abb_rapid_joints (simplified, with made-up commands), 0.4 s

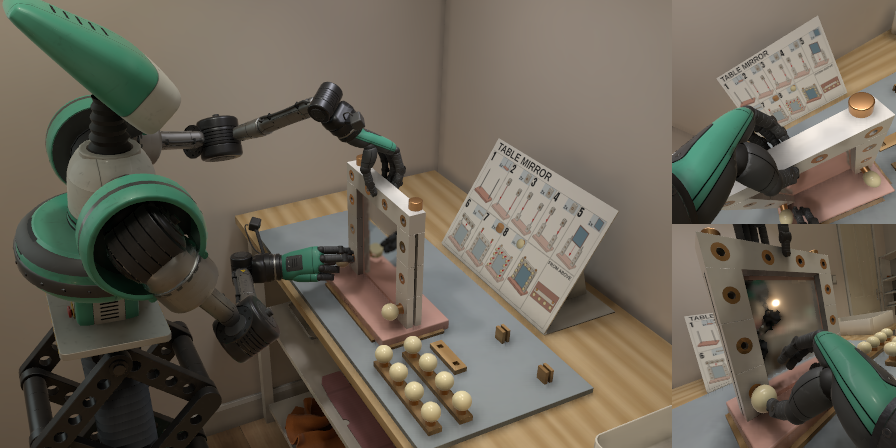R joints 38 -3 -83 72 -58 -97 148, 501 88 95, 91 14 -39, 35 -77 54, 48, tips 14 14 124, 23 77 125, 6 78 125, -10 39 65, -21 39 59. L joints 76 21 -55 96 44 -91 61, 565 -1 300, 0 -19 -98, -100 -1 0, 30, tips 15 -24 124, 21 -69 125, 4 -70 125, -13 -70 122, -27 -70 109. Torso joints 264. Base. Camera -106 -1275 1026, 35 80 -49, 91 -41 -2
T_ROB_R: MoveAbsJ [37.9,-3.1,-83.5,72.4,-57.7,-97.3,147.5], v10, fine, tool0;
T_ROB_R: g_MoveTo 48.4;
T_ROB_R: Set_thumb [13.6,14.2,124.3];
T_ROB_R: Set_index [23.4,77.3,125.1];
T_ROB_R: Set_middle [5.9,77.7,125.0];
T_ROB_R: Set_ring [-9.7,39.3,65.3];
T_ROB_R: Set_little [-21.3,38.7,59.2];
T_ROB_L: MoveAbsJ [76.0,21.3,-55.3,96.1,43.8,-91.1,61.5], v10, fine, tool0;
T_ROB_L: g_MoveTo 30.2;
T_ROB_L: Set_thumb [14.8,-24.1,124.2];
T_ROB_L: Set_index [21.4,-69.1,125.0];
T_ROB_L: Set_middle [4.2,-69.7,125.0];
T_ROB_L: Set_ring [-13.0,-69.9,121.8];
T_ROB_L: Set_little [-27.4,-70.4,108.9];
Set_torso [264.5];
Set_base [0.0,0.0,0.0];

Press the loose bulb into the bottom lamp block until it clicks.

T_ROB_R: MoveAbsJ [39.4,-3.4,-81.9,70.7,-56.8,-95.3,147.5], v40, fine, tool0;
T_ROB_R: g_MoveTo 40.9;
T_ROB_R: Set_thumb [16.2,18.2,123.9];
T_ROB_R: Set_index [23.4,77.2,125.1];
T_ROB_R: Set_middle [5.9,78.4,124.9];
T_ROB_R: Set_ring [-9.7,40.4,65.5];
T_ROB_R: Set_little [-20.9,38.8,59.0];
T_ROB_L: MoveAbsJ [75.8,21.5,-55.3,96.6,43.7,-91.2,61.7], v10, fine, tool0;
T_ROB_L: g_MoveTo 15.2;
T_ROB_L: Set_thumb [16.9,-52.5,115.2];
T_ROB_L: Set_index [21.4,-53.4,121.0];
T_ROB_L: Set_middle [4.5,-60.9,122.0];
T_ROB_L: Set_ring [-12.7,-66.1,120.9];
T_ROB_L: Set_little [-27.4,-69.8,108.8];
Set_base [-0.2,0.0,0.0];
